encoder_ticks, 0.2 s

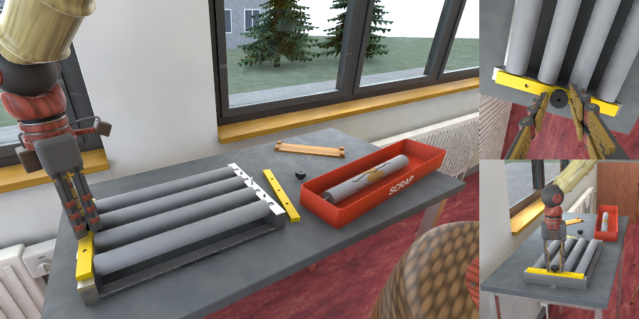R joints -29 33 26 69 0 51 -66, 636 337 935, 1 0 -100, -100 -9 -1, 37. Torso joints 244. Camera 141 354 1254, 68 -57 -46, -66 -75 -3
1718,2422,2347,2838,2048,2624,1298,37,244

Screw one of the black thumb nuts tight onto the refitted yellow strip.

1718,2422,2346,2837,2047,2625,958,37,244
